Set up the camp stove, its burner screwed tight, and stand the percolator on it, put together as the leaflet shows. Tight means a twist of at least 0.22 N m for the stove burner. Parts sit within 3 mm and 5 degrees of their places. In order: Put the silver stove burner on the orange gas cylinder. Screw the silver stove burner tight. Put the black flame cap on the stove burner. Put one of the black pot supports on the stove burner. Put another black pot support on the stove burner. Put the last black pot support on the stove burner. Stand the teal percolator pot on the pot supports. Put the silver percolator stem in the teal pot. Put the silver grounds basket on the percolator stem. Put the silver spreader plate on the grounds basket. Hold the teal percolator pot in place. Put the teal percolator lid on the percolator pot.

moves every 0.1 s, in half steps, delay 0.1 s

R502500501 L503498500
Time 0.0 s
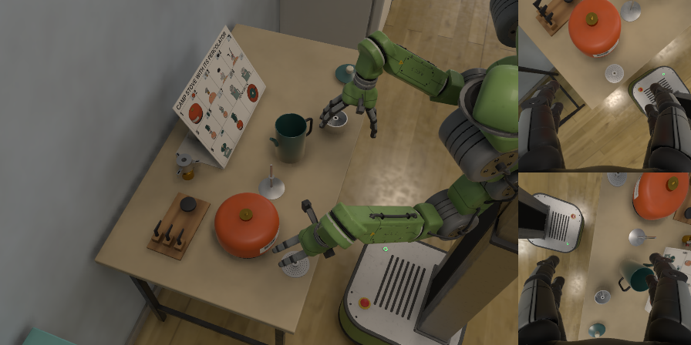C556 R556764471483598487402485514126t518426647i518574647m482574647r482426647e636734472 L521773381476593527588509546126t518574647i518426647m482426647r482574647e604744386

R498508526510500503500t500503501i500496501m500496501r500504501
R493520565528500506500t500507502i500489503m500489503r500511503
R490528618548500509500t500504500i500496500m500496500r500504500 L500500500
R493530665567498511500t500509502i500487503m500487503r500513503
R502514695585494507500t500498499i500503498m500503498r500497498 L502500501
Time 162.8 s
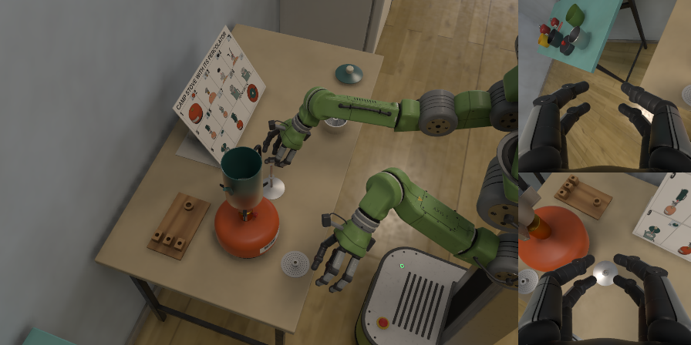C556 R500799467446584491483500599026t519479646i518521647m482521647r482479647e610741461 L531761356447567448491557582045t519531646i518470646m482470647r482530647e630740355

R490536497t500502500i500498500m500498500r500502500
R491534498t500503499i500495498m500495498r500506498
R493528500t500510497i500486495m500487495r500514495
R496516499t500501500i500498500m500498500r500502500
Rt500506499i500492498m500492498r500508498
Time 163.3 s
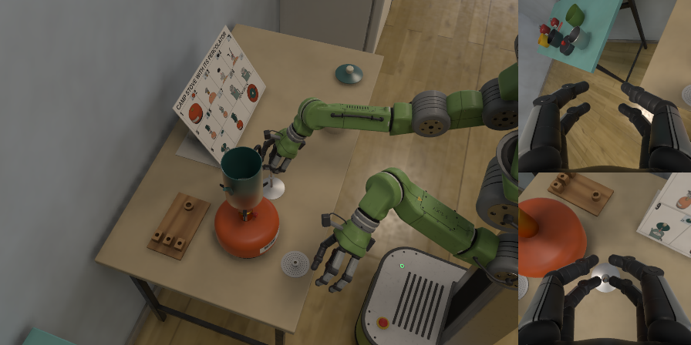C556 R498807467446584491483500599006t519488644i518510643m482511643r482490644e606742461 L531761356448567448491557582045t519531646i518470646m482470647r482530647e630740355

Rt500495502i500508503m500507503r500492503
hold
Rm500508503r500492503
Rm500503501r500497501
R500500500t500502500i500498500m500498500r500503500
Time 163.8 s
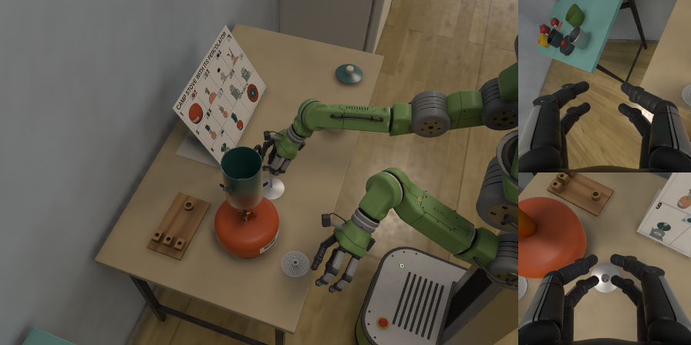C556 R498807467446584491483500599018t519483646i518517646m482518647r482482647e607742461 L531761356448567448491557582045t519531646i518470646m482470647r482530647e630740355

Rt500504501i500496501m500494500r500506500
hold
Rt500505500i500496500m500495500r500506500
Rt500506500i500494500m500494500r500506500
Rt500506500i500494500m500494500r500506500
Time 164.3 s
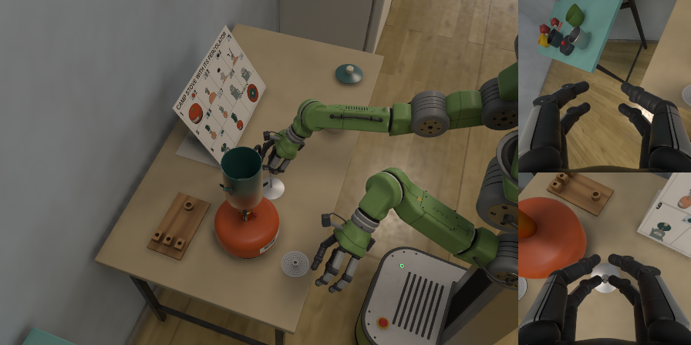C556 R497807467446584491483500599006t519489647i518512647m482512647r482489647e606742461 L531761356448567448491557582045t519531646i518470646m482470647r482530647e630740355

Rt500506500i500495500m500499500r500501500
R503500500i500494500r500501499
Rt500503498i500495498m500492497r500508497
Rt500506496i500491495m500487495r500514494
Rt500503498i500496497m500492497r500508497
Rt500502499
hold
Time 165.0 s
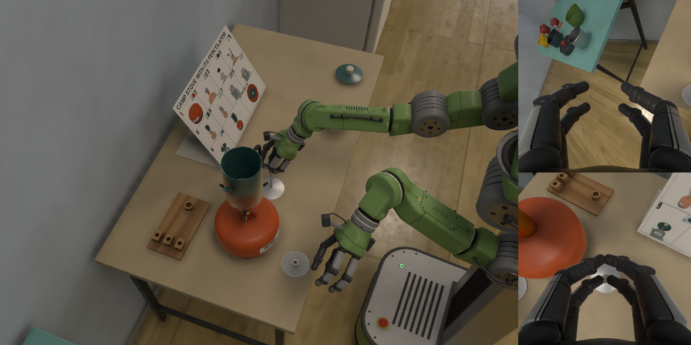C556 R497808467446584491483500599000t519494646i518507646m482510647r482491647e606742461 L531761356448567448491557582045t519531646i518470646m482470647r482530647e630740355

hold
R502496501
R502490501
R500482500
R500472500
R497456500500498500500
R494440501500496500500
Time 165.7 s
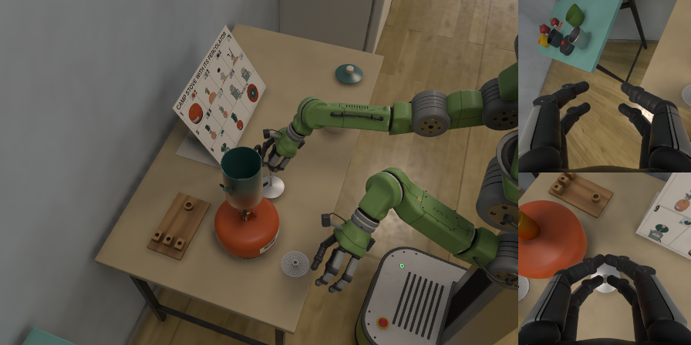C556 R497803467446584491483500599000t519494646i518507646m482510647r482491647e606741461 L531761356448567448491557582045t519531646i518470646m482470647r482530647e630740355

R489424502500496500500
R486410502500496500500
R480396503500496500500i500497498
R478386503500494500500
R475380503500492500500
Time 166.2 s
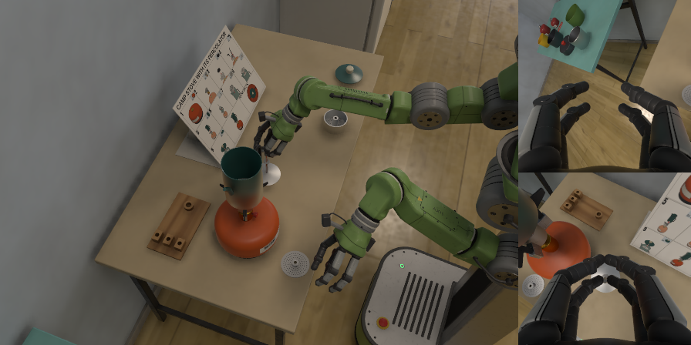C556 R493780467446584489479500598000t519494646i518507646m482510647r482491647e602731462 L531761356448567448491557582045t519531646i518470646m482470647r482530647e630740355

R474374505500492500500i500497499
R474372505498494499500i500496499
R475372503498494499500
R476372502500492500500
R477374500501492498500
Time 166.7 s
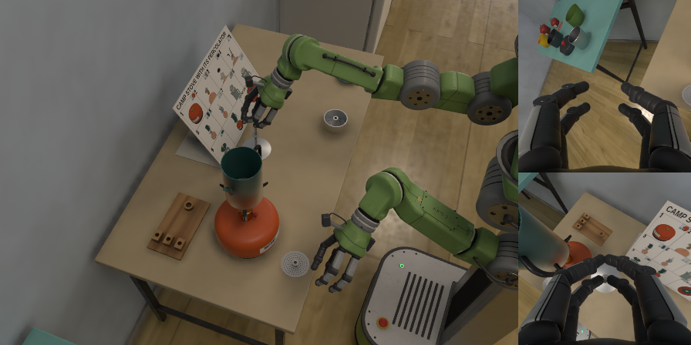C556 R485747468447584485473500596000t519494646i518507646m482510647r482491647e591711465 L531761356448567448491557582045t519531646i518470646m482470647r482530647e630740355

R479374494500492500500
R482376484500492500500
R490386467500492500500
R498396453500492500500
R508416436500492500500
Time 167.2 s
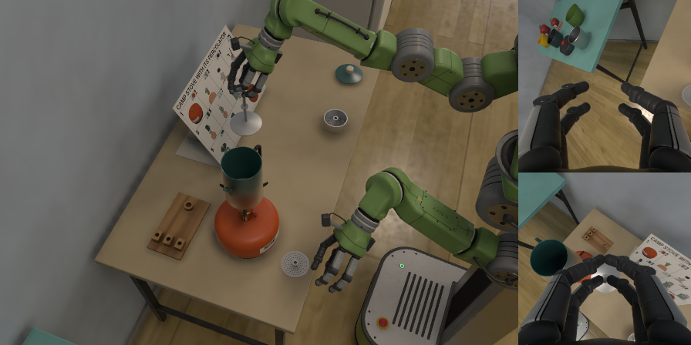C556 R480716463449584481466500594000t519494646i518507646m482510647r482491647e584689464 L530761356448567448491557582045t519531646i518470646m482470647r482530647e630740355

R517434425500492500500
R522454419500492500500
R524468418500494500500
R524484425500494500500
R522492439
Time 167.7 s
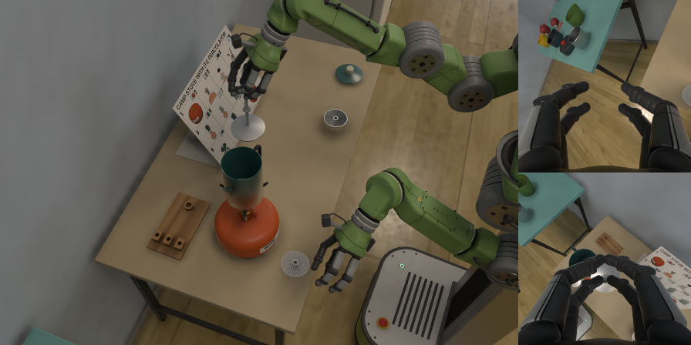C556 R484702443450584478460500592000t519494646i518507646m482510647r482491647e586683454 L531761356448567448491557582045t519531646i518470646m482470647r482530647e630740355

R518498456
R515498474500498500500
R511500486
R505498494
Re483532499
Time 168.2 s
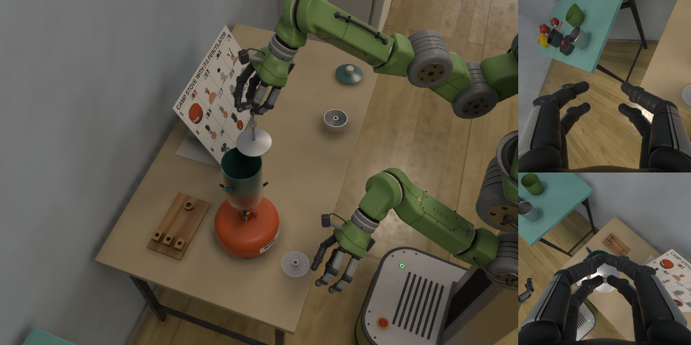C556 R487702434450584478458499591000t519494646i518507646m482510647r482491647e587684451 L531761356448567448491557582045t519531646i518470646m482470647r482530647e630740355

Re484532501
R504498501
hold
hold
R503498500
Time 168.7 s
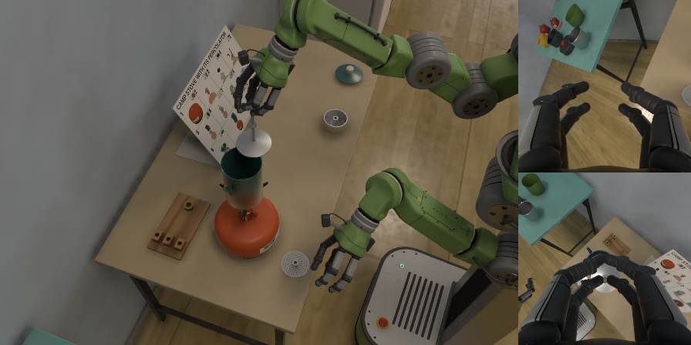C556 R487702433451584477458500591000t519494646i518507646m482510647r482491647e587685451 L530761356448567448491557582045t519531646i518470646m482470647r482530647e630740355

R498500496
R493504490
R489506484
R486508479
R483510477
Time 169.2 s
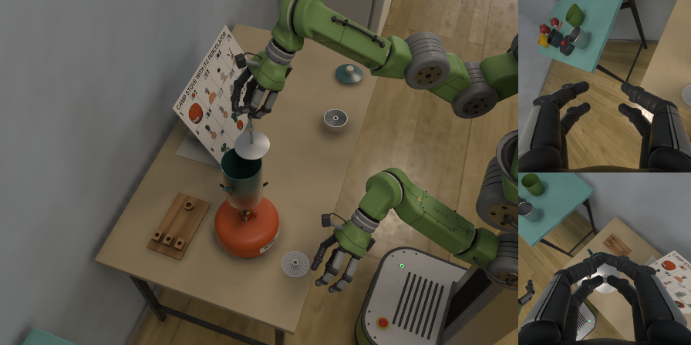C556 R485703431451584477458500591000t519494646i518507646m482510647r482491647e585684449 L531761356448567448491557582045t519531646i518470646m482470647r482530647e630740355

R483512477499500502500
R485516481
R489520484
R494520488
R499526494
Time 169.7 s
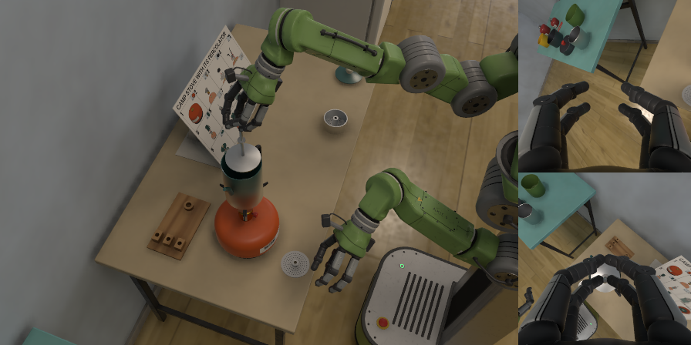C556 R480707426451584477458500591000t519494646i518507646m482510647r482491647e582685447 L530761355448567448491557582045t519531646i518470646m482470647r482530647e630740355

R500532500
R502538501
R503544502
R504554501
R504560501
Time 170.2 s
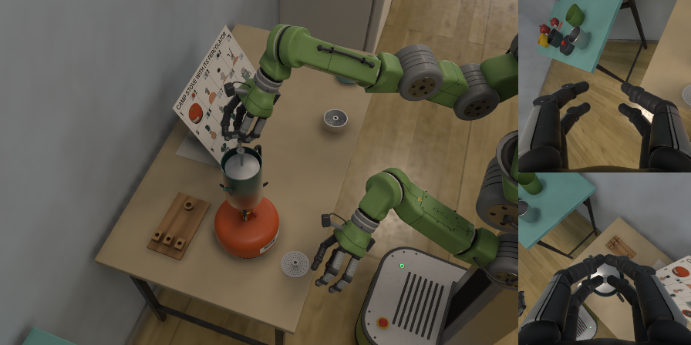C556 R479717425450584477458500591000t519494646i518507646m482510647r482491647e583691447 L531761356448567448491557582045t519531646i518470646m482470647r482530647e630740355

R504564501
R502564501
R503562502
R504556501
R504550501
